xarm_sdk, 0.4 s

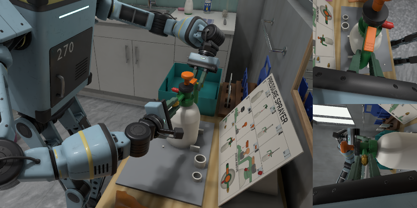R 485 -60 220, 27 96 0, 29 -8 -95, 17. L 528 102 208, -16 -63 -76, -97 25 0, 21. Base. Camera 610 -708 651, -23 80 -55, 96 29 1
right.set_servo_cartesian([485.2, -60.3, 220.5, -90.2, -17.5, -15.6])
right.set_gripper_position(135)
left.set_servo_cartesian([527.8, 102.1, 207.6, -179.9, -40.4, -104.5])
left.set_gripper_position(161)
base.move(0.0, 0.0, 0.0)

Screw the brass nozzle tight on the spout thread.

right.set_servo_cartesian([484.8, -61.6, 220.6, -90.0, -12.4, -15.5])
right.set_gripper_position(235)
left.set_servo_cartesian([527.3, 102.9, 207.7, -180.0, -40.4, -104.9])
left.set_gripper_position(65)
